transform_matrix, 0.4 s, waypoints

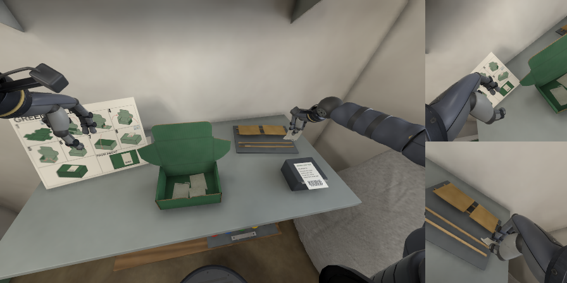R 616 -475 948, 0 0 -100, 99 -15 0, 0, tips 15 34 124, 21 47 125, 5 46 124, -13 47 122, -28 49 109. L 446 250 1175, 0 0 -100, -100 0 0, 40, tips 15 -19 124, 24 -74 125, 6 -74 125, -10 -40 66, -21 -39 60. Base. Camera 130 -13 1427, 70 -11 -70, -16 -99 0
right matrix: 0.150 0.989 0.004 0.616 0.989 -0.150 -0.003 -0.475 -0.002 0.004 -1.000 0.948; gripper: 0.000; thumb: 0.015 0.034 0.124; index: 0.021 0.047 0.125; middle: 0.005 0.046 0.124; ring: -0.013 0.047 0.122; little: -0.028 0.049 0.109
left matrix: 0.002 -1.000 -0.003 0.446 -1.000 -0.002 0.004 0.250 -0.004 0.003 -1.000 1.175; gripper: 0.040; thumb: 0.015 -0.019 0.124; index: 0.024 -0.074 0.125; middle: 0.006 -0.074 0.125; ring: -0.010 -0.040 0.066; little: -0.021 -0.039 0.060
base: 0.000 0.000 0.000

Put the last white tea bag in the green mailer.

right matrix: 0.148 0.989 0.005 0.617 0.989 -0.148 -0.002 -0.475 -0.001 0.005 -1.000 0.949; thumb: 0.016 0.046 0.120; index: 0.020 0.040 0.122; middle: 0.005 0.043 0.123
left matrix: 0.003 -1.000 -0.003 0.446 -1.000 -0.003 0.004 0.250 -0.004 0.003 -1.000 1.175; middle: 0.006 -0.073 0.125
